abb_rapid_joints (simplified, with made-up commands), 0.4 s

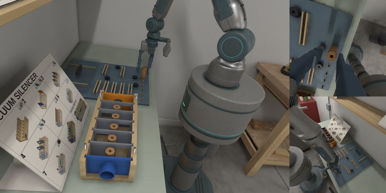R joints 31 35 127 0 18 -128, 390 -217 102, 0 0 -100, -99 -12 0, 44. Torso joints 320. Base. Camera 353 820 621, 2 -81 -58, -98 -12 14
MoveAbsJ [31.1,35.0,127.2,-0.1,17.6,-128.1], v10, fine, tool0;
g_MoveTo 43.8;
Set_torso [320.1];
Set_base [0.0,0.0,0.0];

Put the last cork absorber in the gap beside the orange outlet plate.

MoveAbsJ [30.8,38.4,126.5,-0.2,14.7,-127.7], v60, fine, tool0;
Set_base [0.1,0.1,0.0];
